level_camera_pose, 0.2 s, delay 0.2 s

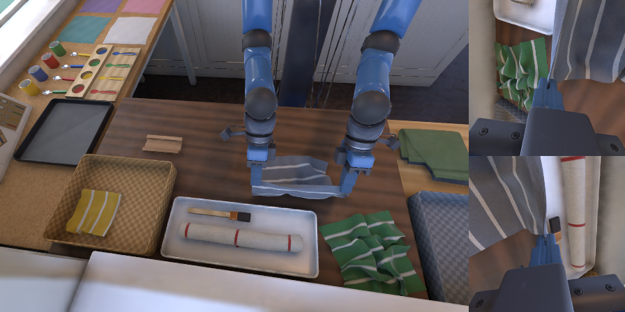R 22 603 255, -6 86 -50, -10 -51 -86, 2. L 263 603 229, -6 86 -50, 9 51 86, 2. Base. Camera 1540, -6 87 49, 100 6 0
R506651314494586450490449414002 L566651307494586450509551586002 B500500500

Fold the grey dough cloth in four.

R506653320494585448494447415000 L566653315494585447506553585001
